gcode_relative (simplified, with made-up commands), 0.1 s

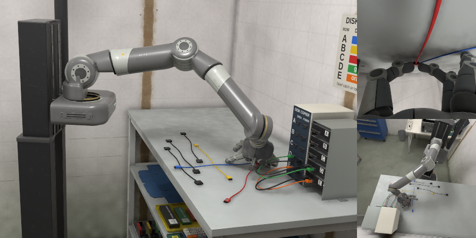R 743 -26 18, 17 69 -71, -92 36 13, 7, tips 0 -17 158, 30 112 168, 0 13 160, -30 101 174. Base. Camera 432 -1663 613, 0 97 -26, 100 2 5

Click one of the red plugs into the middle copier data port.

G91 G1 X-0.2 Y-2.8 Z14.2 A-0.1 B0.0 C-1.8 S0.0
M100 (index) 0.0 -3.0 2.2
